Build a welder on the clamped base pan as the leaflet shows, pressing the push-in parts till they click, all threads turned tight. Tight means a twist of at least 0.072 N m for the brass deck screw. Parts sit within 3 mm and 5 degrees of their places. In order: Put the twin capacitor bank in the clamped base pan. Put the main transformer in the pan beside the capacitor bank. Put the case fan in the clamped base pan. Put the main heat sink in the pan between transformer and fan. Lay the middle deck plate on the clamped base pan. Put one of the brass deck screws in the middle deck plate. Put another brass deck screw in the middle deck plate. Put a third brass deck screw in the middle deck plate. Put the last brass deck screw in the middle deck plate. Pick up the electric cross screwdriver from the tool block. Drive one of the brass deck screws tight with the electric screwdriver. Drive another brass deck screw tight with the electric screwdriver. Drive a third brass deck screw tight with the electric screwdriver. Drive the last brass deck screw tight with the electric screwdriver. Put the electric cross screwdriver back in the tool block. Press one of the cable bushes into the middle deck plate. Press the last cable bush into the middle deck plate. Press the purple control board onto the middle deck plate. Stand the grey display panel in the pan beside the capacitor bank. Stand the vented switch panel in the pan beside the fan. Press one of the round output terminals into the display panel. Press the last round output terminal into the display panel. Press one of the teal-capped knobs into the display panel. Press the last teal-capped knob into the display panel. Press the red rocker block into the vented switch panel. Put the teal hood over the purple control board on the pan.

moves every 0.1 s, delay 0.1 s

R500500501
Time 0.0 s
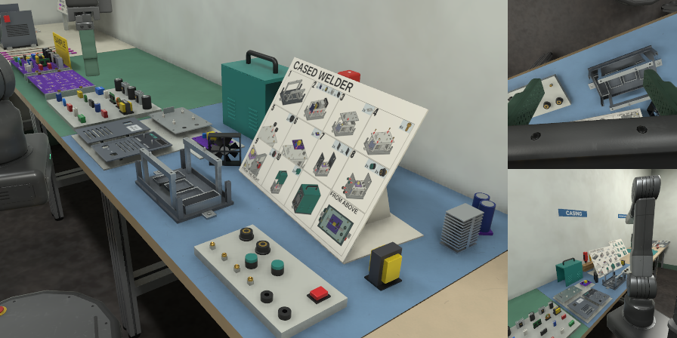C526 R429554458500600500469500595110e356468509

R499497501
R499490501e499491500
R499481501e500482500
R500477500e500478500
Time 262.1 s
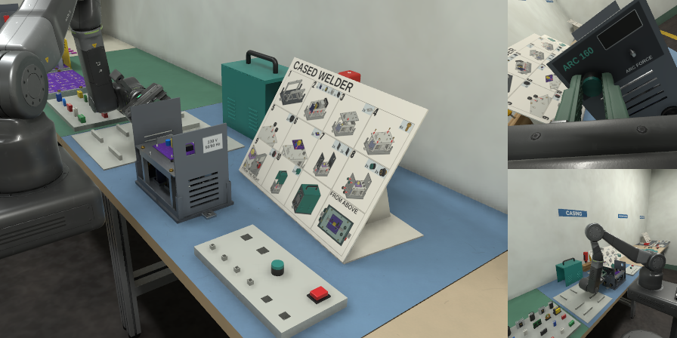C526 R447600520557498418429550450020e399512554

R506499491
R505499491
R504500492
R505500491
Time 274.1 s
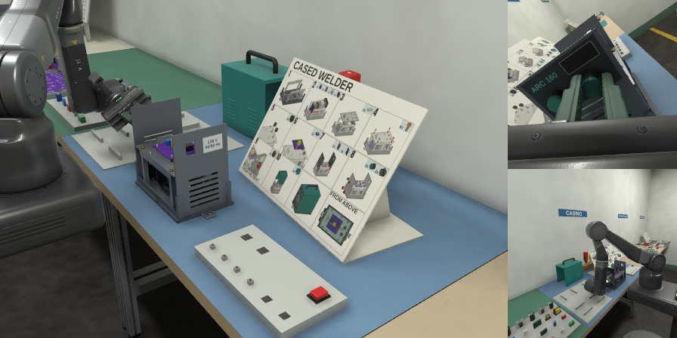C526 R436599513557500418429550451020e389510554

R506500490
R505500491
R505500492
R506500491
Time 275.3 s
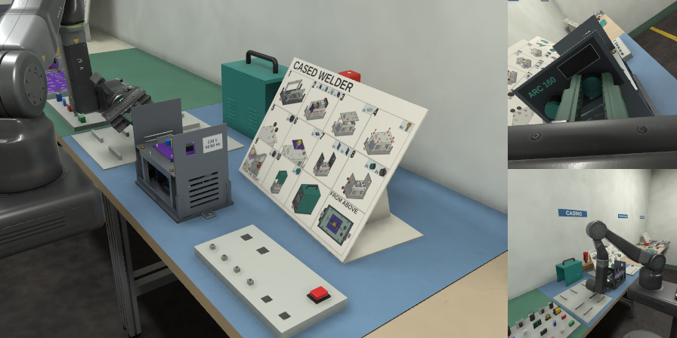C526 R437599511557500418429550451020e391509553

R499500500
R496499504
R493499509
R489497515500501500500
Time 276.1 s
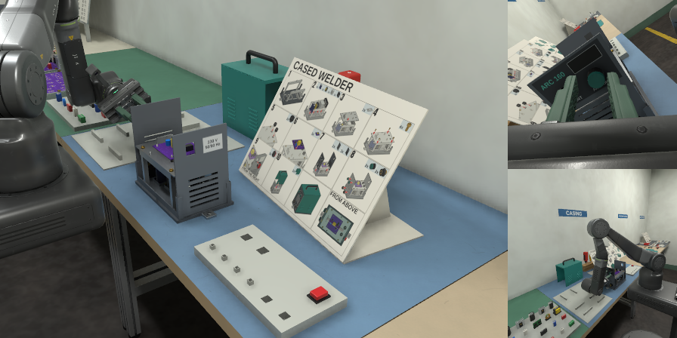C526 R432595518554502416426549454032e387505551

R499453494504513507500
R504457488504514507500
R510465482505514507500
R518479473506513507500
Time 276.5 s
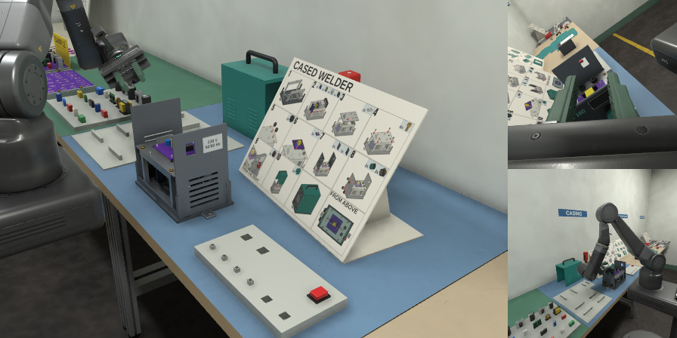C526 R431577517536513408414543472032e393486536

R525490465506513507500
R529498461506513506500
R531501460506512506500
R531502459507511505500
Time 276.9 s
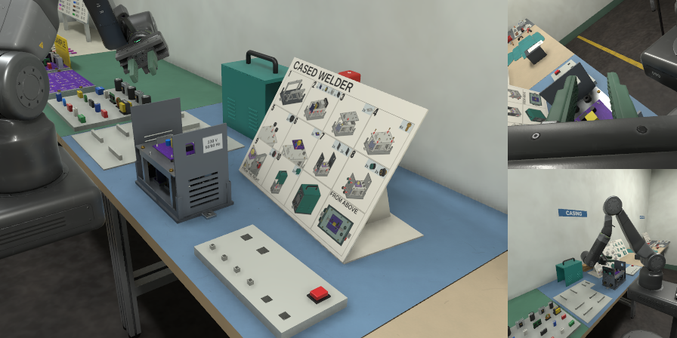C526 R441571503515525404407536494032e406477523

R532502459508511505500
R532502460508511504500
R532502460508511504500
R532501460508511503500
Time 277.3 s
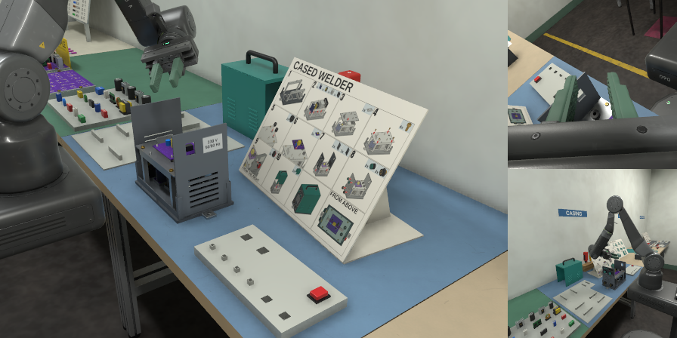C526 R455572486496536407405528515032e420473510

R532501460508510503500
R532502461509509502500
R532502461509509502500
R533501461509510501500
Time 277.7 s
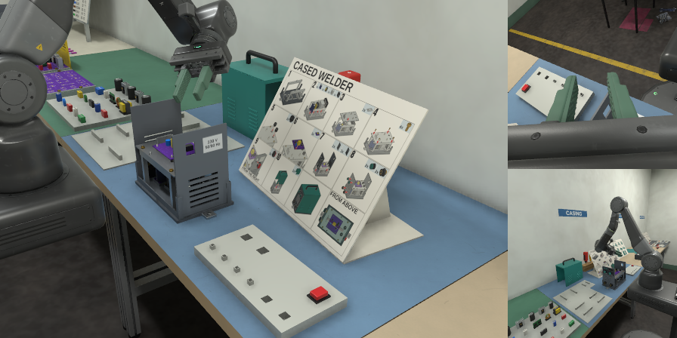C526 R468573468479547414408520533032e432471496

R533502462509509501500
R533502462508509500500
R533502462508509500500
R533503462509508499500
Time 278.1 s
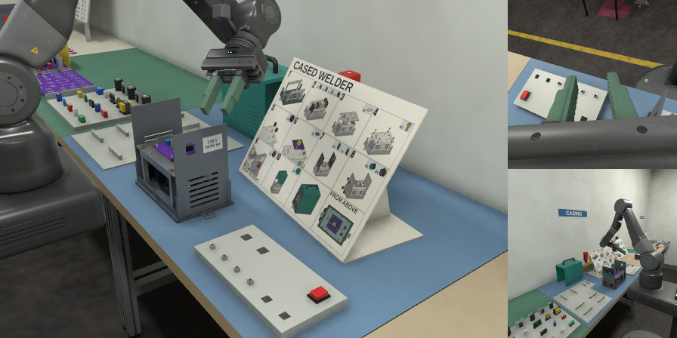C526 R482574452466557425414513549032e442472484

R532506463508508498500
R530514466508508498500
R529522469508508498500
R527530471507507497500
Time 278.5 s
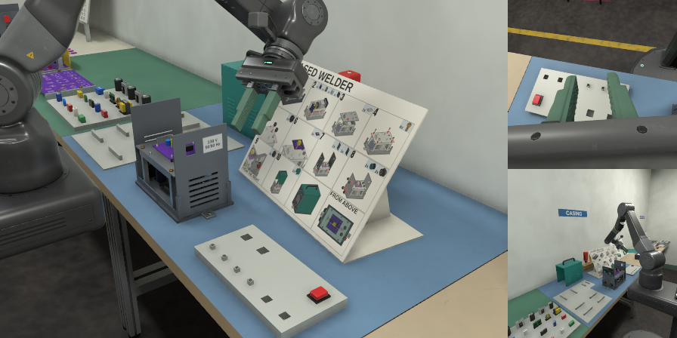C526 R496577436458567439422507562032e452477472

R525535472507507496500
R524536473507507496500
R524536473507507495500
R524537473507507495500
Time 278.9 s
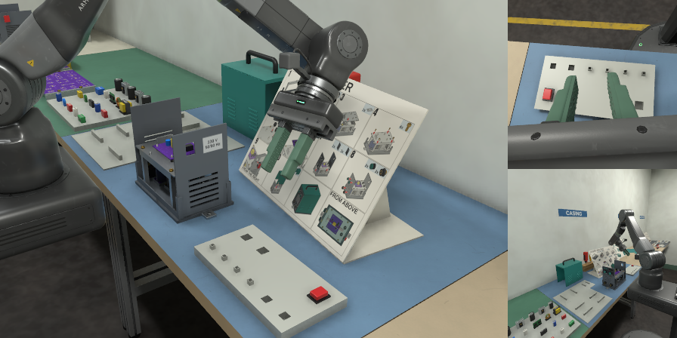C526 R508591423454575452429503571032e465488463

R525537473506507495500
R525536473505507494500
R524535474505507494500
R519534476505505494500
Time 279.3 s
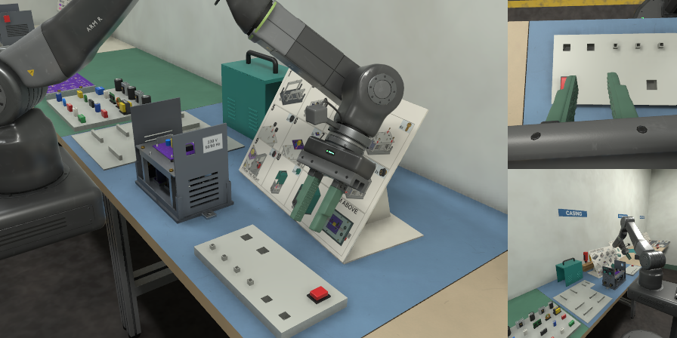C526 R519608411455582464438501578032e476501452

R513532479504504495500
R505524486
R499515492500501498500
R497506497500500499500
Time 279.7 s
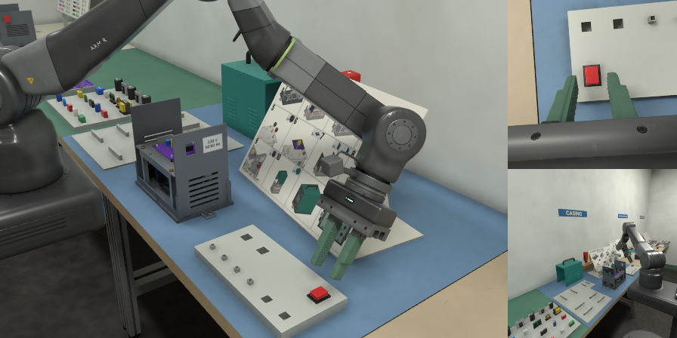C526 R525621402458586472443500582032e482513445

hold
hold
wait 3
R498499502
hold
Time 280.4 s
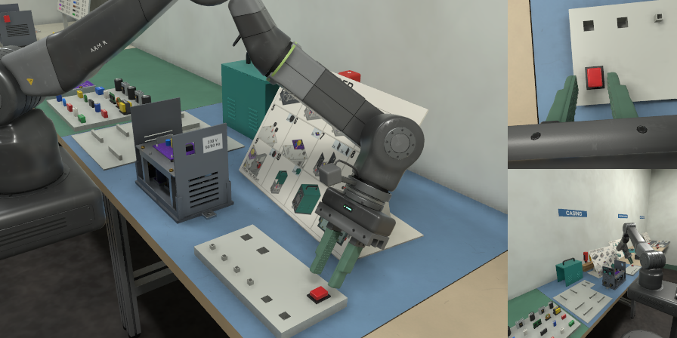C526 R524623401459587472443500582032e483514444

R498498501
hold
hold
R497503499
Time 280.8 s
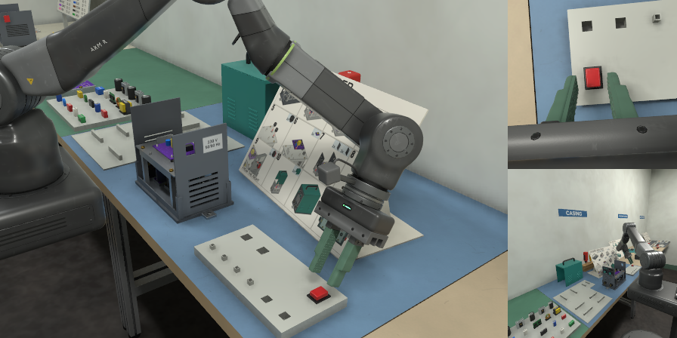C526 R524623401459587472443500582032e482513444

R495507498
R494510497
R494511496
R494509497
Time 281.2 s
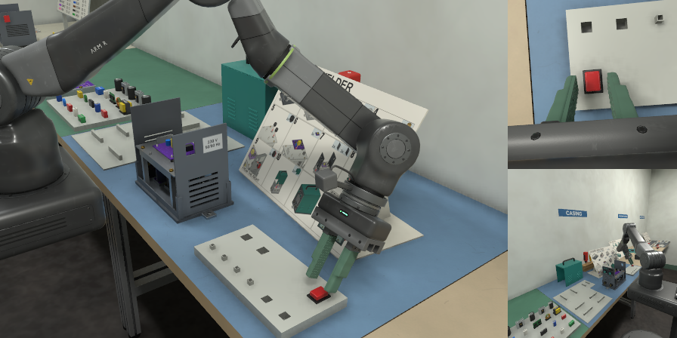C526 R523626400459586472443500582032e483514443

R495506498
hold
hold
R499499500500500500468
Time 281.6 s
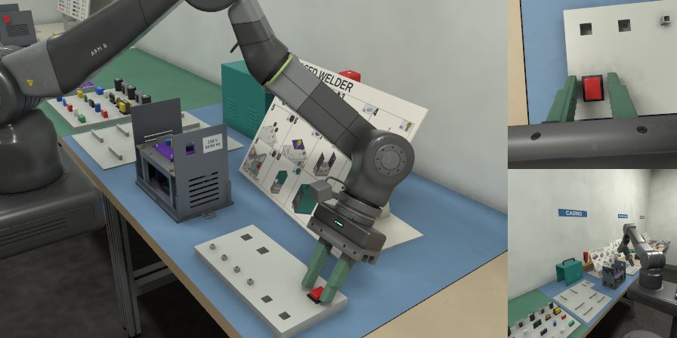C526 R521629399459586472443500582032e483515443

hold
hold
hold
hold
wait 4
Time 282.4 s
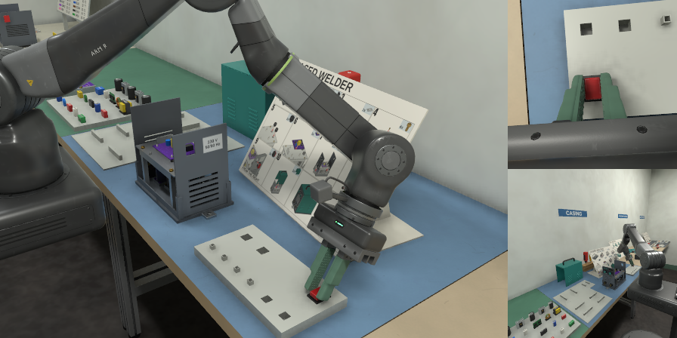C526 R521629399459586472443500582017e483516443

hold
R499498500
R499493500
R499486500
R498475501
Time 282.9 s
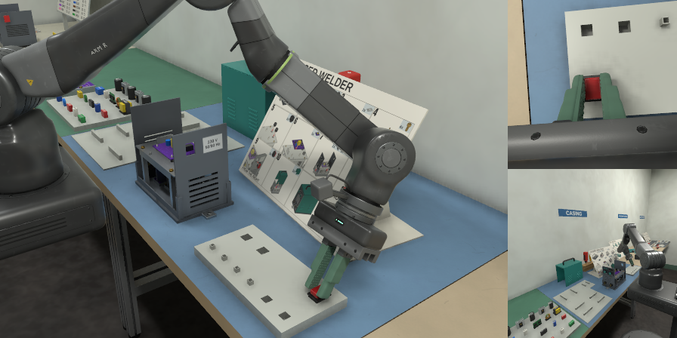C526 R521627399459586472443500582016e483515443

R498467501
R496466503503498499500
R494472506506496499500
R491481511509494499500
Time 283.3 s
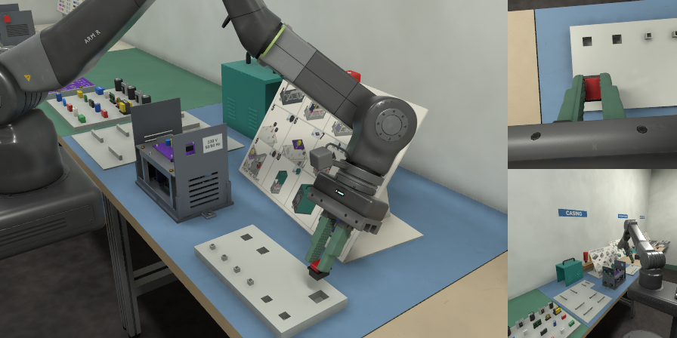C526 R521614400460588473442498581016e478507443

R488490515512491498500
R486495517514490497500
R485496518515489497500
R485497519516489498500
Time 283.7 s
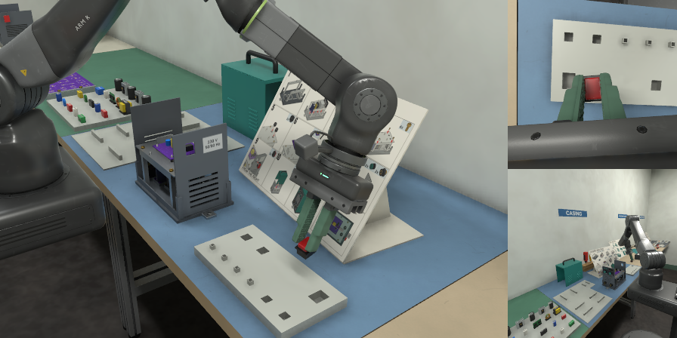C526 R516611407466593485431486571016e472497444

R485497519516489498500
R485496519516489497500
R485496519515489497500
R485496518515489497500
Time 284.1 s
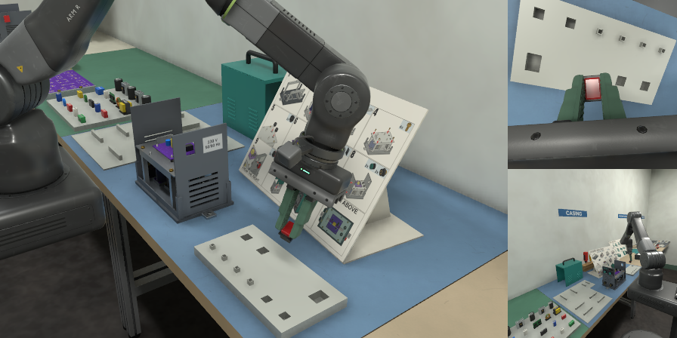C526 R510609415471596502419475554016e466491443

R485496518516489497500
R485496519516489497500
R484496519515489498500
R484495519515489498500
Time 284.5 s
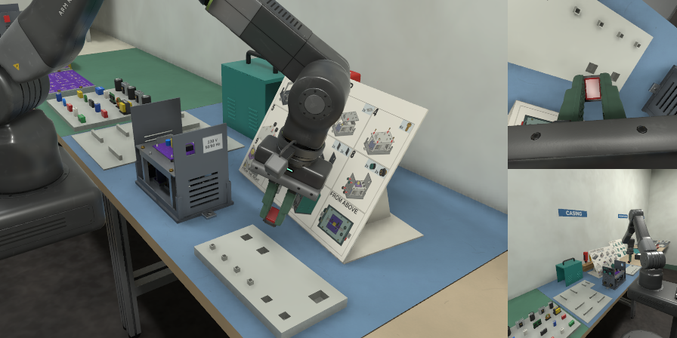C526 R504608423474595519411469533016e462486442

R484495518516489498500
R484495518516489497500
R484495519515489497500
R484494519515489497500
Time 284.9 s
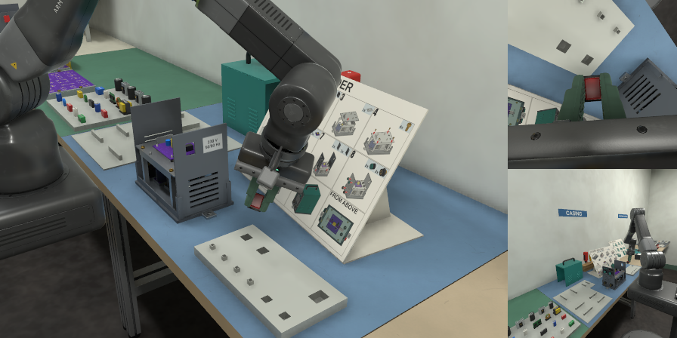C526 R498606431473589536406468510016e460484441

R484494518516489498500
R483495518516489498500
R483495518515489497500
R483494518515489497500
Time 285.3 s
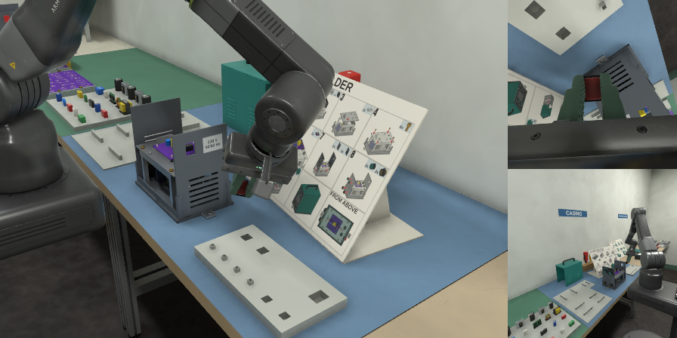C526 R491604439469580551405472486016e459484439

R483494518515489498500
R483495517516489498500
R484494517516489497500
R483494517515489497500
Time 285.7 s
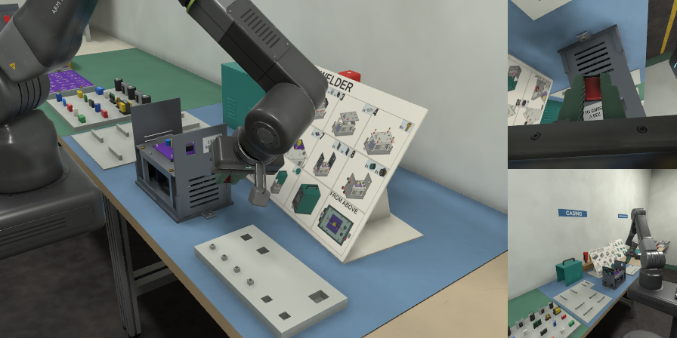C526 R484602447463569562408482465016e460485438

R483494518515489498500
R483494518515489498500
R483495518513491498500
R482496519509494498500
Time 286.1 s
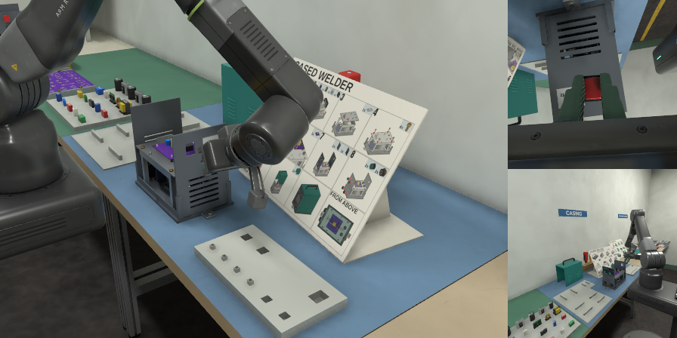C526 R477600454455556569415495448016e462487439

R483498520505496499500
R487499516
R491499511501499500500
R495499505
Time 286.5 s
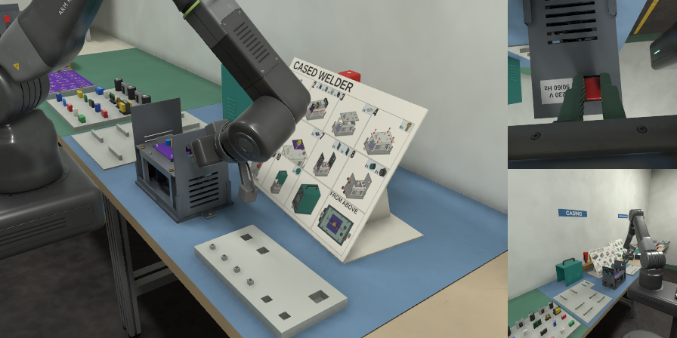C526 R472599462452552571417500444016e462486442

R498500502
hold
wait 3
R498499502
R497499503
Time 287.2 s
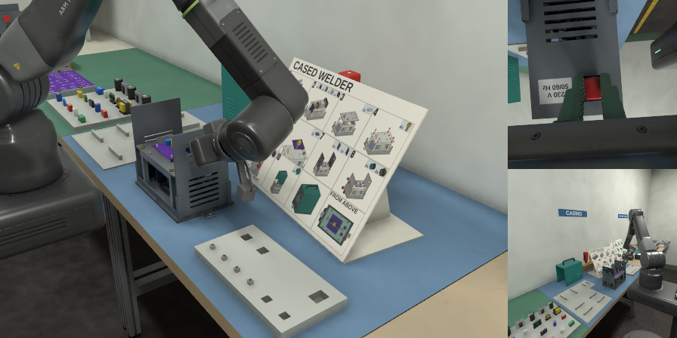C526 R471599463451551571418500443016e462486443

R496500505499500500500
R494500507
R493499508
R493499508
